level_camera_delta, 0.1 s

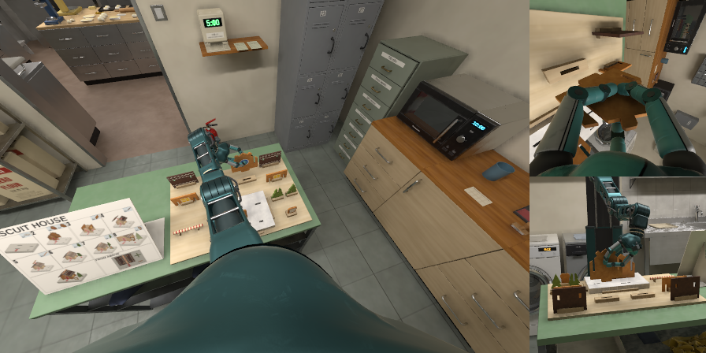R -103 627 554, 77 61 20, 64 -70 -32, 4, tips 0 -9 150, 6 3 152, -13 8 152. Base. Camera 804, 0 81 59, 100 0 0

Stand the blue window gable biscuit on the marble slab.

R500482500500500500496t500503499i490495494m512493494 B500500500
